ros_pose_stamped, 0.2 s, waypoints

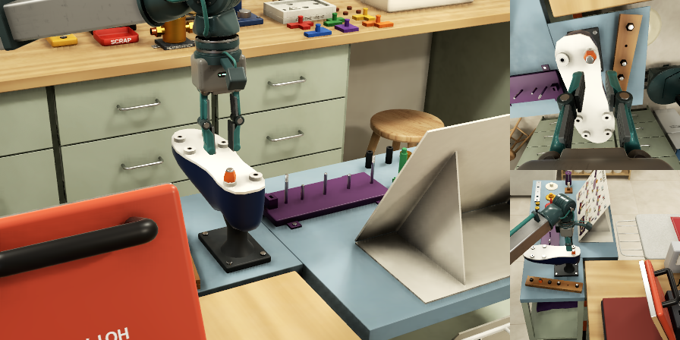R 645 -680 211, 0 -8 -100, -99 12 -1, 26. Base. Camera 215 -1620 667, 41 80 -44, 89 -46 1
pose: {position: {x: 0.6451, y: -0.6803, z: 0.2108}, orientation: {x: 0.662, y: -0.749, z: 0.030, w: 0.030}}
gripper: {position: 0.0256}
base: {forward: 0.0000, left: 0.0000, turn_left: 0.000}

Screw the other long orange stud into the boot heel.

pose: {position: {x: 0.6235, y: -0.6165, z: 0.2189}, orientation: {x: 0.845, y: -0.528, z: 0.076, w: 0.043}}
base: {forward: -0.0002, left: 0.0000, turn_left: 0.000}
